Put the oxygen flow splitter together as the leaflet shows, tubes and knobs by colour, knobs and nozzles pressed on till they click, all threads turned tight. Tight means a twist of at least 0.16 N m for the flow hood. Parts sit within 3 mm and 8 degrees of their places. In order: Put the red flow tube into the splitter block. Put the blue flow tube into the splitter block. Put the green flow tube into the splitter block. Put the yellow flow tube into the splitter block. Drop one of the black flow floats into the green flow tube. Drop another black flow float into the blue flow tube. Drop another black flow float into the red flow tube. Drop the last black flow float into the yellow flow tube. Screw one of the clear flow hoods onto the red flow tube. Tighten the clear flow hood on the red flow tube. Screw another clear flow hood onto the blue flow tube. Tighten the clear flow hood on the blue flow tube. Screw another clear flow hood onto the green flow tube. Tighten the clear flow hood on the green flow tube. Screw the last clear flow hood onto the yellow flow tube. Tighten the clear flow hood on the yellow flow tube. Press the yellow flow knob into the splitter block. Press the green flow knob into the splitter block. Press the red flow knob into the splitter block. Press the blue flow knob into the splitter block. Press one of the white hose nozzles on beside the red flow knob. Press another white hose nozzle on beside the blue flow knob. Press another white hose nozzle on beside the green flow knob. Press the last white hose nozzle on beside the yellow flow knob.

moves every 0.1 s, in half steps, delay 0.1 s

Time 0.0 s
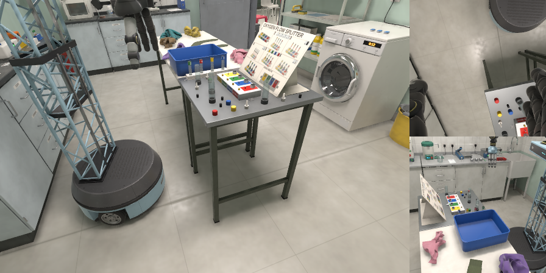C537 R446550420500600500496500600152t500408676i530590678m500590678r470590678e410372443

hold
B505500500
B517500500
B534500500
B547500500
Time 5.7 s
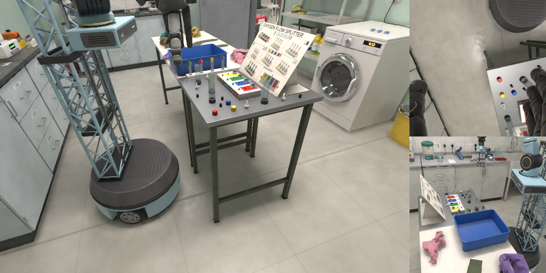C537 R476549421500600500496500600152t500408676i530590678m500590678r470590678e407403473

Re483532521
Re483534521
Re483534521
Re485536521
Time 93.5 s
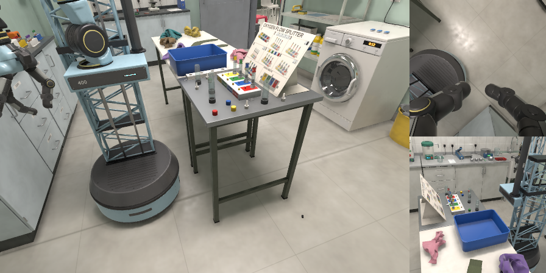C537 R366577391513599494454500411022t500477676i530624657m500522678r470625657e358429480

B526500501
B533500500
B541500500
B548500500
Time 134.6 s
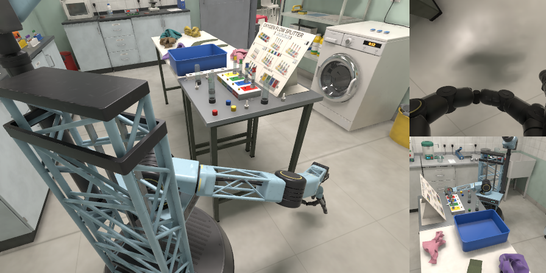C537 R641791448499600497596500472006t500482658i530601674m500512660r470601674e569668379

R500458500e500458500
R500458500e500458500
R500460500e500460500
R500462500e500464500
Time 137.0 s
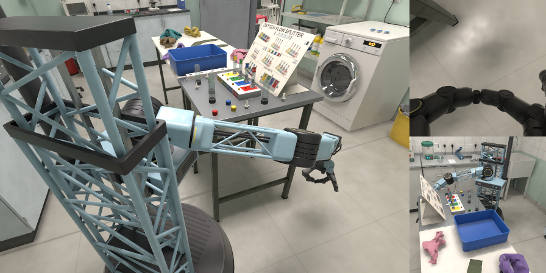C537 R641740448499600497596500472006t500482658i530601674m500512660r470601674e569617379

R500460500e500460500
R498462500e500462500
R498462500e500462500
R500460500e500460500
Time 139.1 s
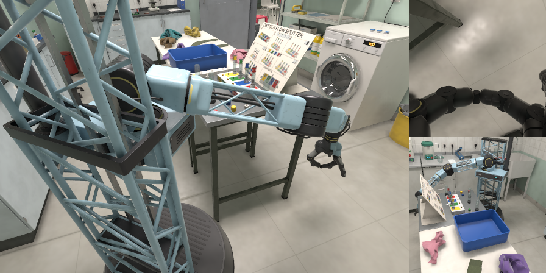C537 R641709448499600497596500472006t500482658i530601674m500512660r470601674e568586379

hold
hold
hold
hold
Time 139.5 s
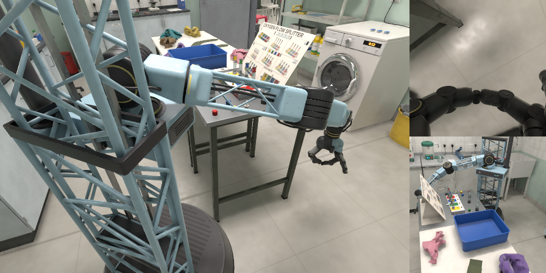C537 R641708448499600497596500472006t500482658i530601674m500512660r470601674e568584379

hold
hold
Re503490504
Re506476513
Re507464521
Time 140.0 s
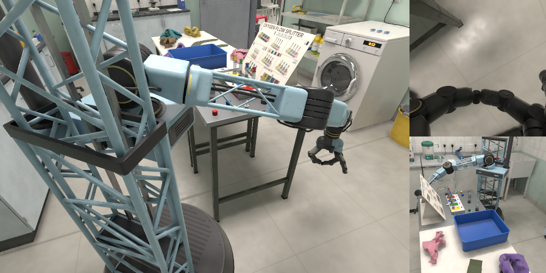C537 R641708448499600497596500472006t500482658i530601674m500512660r470601674e569582380

Rm500494497r500499500e508462527
R500498500e506462525
Re504464528
R500496500e505466530
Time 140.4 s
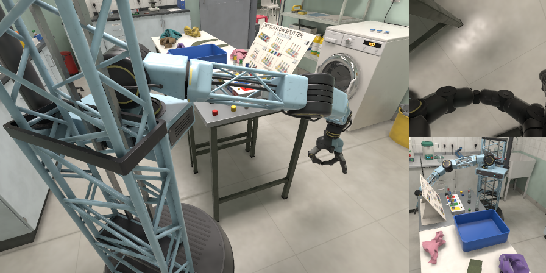C537 R641708448499600497596500472006t500482658i530601674m500512660r470600674e570574386

Re503468532
Re501468532
Re499470533
Re499474535
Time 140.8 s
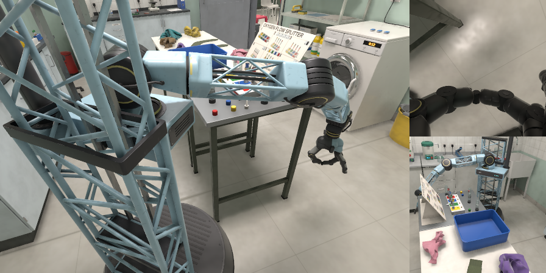C537 R641707448499600497596500472006t500482658i530601674m500512660r470600674e570568392

Re498476535
Re496474535
R500498502e496482537
Re494482537
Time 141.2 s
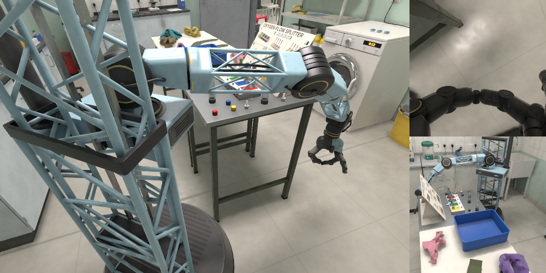C537 R640708448498600497596501472006t500482658i530601674m500512660r470600674e570563399

Re494484535
Re494486535
Re491484534
hold
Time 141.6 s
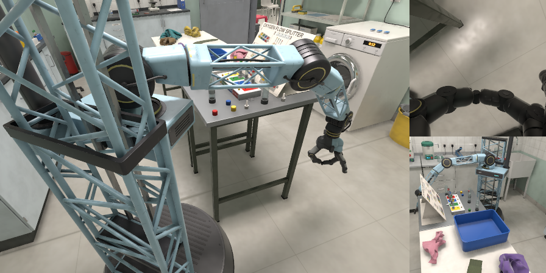C537 R641708448498600497596501472006t500482658i530601674m500512660r470600674e568560406

hold
hold
hold
R499486496500496500500
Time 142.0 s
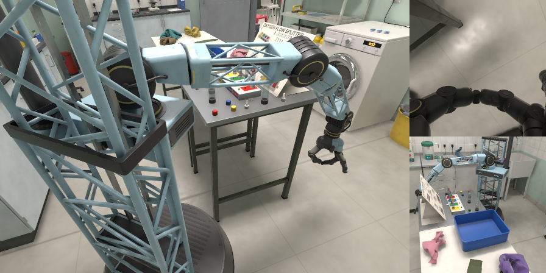C537 R641707448498600497596500472006t500482658i530601674m500512660r470600674e568560407

R496466488500490500500
R494434477500482500500
R491412467500476500500
R490396461500470500500
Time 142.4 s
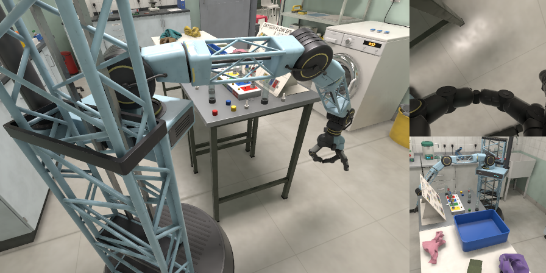C537 R640696444499600496599500483006t500482658i530601674m500512660r470600674e569546403

R483392460500468500500
R481388460500466502500
R479388461500466502500
R480390463498466502500
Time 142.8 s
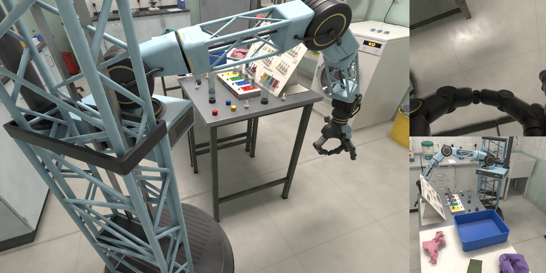C537 R637677437501600497600499504006t500482658i530601674m500512660r470600674e568521394

R476390465498464502500e479402445
R474390466501462504500
R472390464501462504500
R468392467500462502500
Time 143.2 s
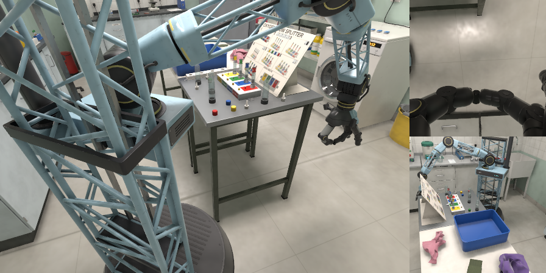C537 R632655430501600498596499529006t500482658i530601674m500512660r470600674e562501383

R465390471500460502500
R463390472501458504500e458420438
R461392472501458504500e455426436
R457394474501456504500e452428439
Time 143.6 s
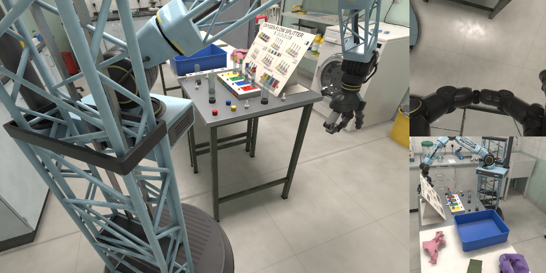C537 R624633424502600499583499555006t500482658i530601674m500512660r470600674e553484372

R454394477501454504500e448430444
R450396482501454504500e445434446
R448396482501452504500
R443398487501450504500
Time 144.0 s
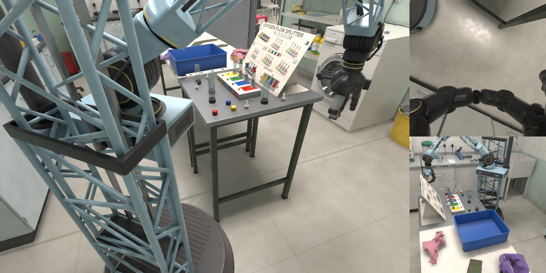C537 R614609419501600500558499581006t500482658i530601674m500512660r470600674e541469361

R442398491501448506500
R437402496501448506500e441450459
R433406501501446506500e441454461
R428410508499444506500e442458469
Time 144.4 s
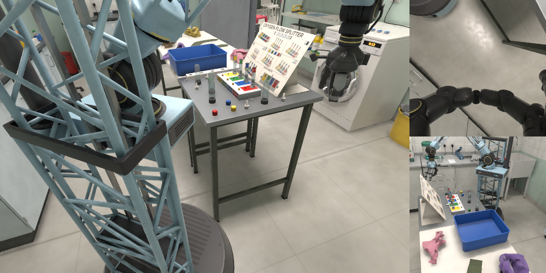C537 R601589418499600500525500597006t500482658i530601674m500512660r470600674e528457353

R426414516499442508500
R421422525500438510500
R418428533500438510500
R416436544498436511500
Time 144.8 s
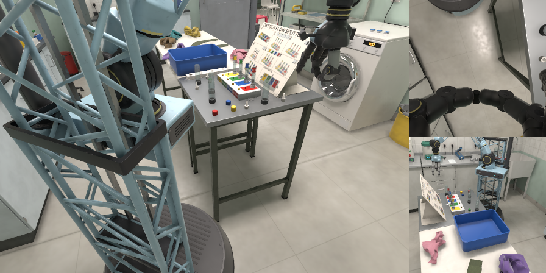C537 R587575421496600499487500599006t500482658i530601674m500512660r470600674e517449350

R415442552496436513500e484488503
R415452560494434515500e502498510
R417460566492436515500e513504520
R419468576490436514500e526510536
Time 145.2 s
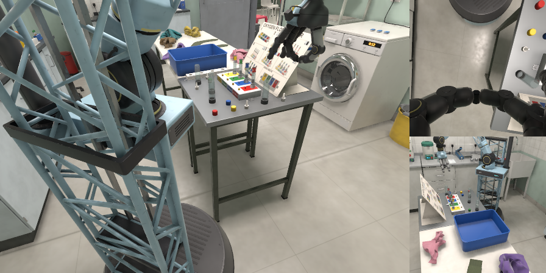C537 R568563433490599492440501580006t500482658i530601674m500512660r470600674e514447352

R420476584488436514500e536516549
R425484587486438512500e547522563
R429492588484442513500
R435498587484446511500
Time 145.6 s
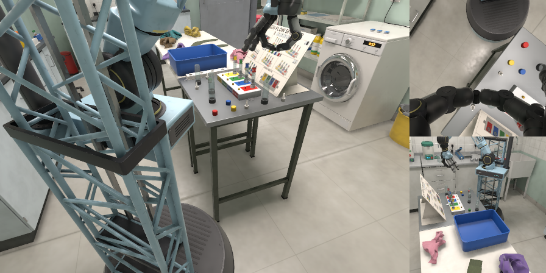C537 R554559448488597479414501552006t500482658i530601674m500512660r470600674e522451364

R441504585483448509500
R444506582485452505500e549540589
R448510579484454503500e549546591
R454512576484456503500e536544599
